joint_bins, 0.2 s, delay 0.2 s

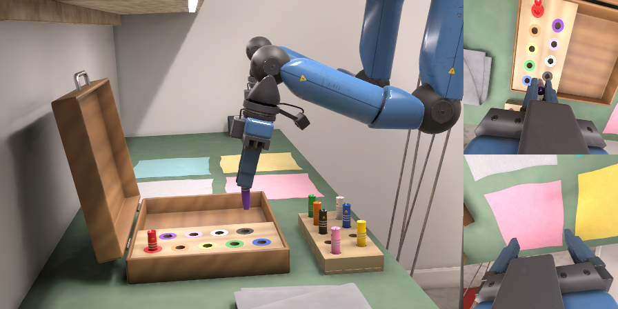R joints 21 0 115 0 -115 -22, 398 -340 161, 0 0 -100, 1 -100 0, 94. L joints -4 3 111 -1 -99 4, 496 192 161, 25 0 -97, 0 -100 0, 16. Torso joints 800. Base. Camera 583 1243 449, -6 -97 -22, -100 7 -4

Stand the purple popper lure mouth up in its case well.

128 128 128 128 128 128 255 126 151 97 127 136 130 33 128 128 128 128
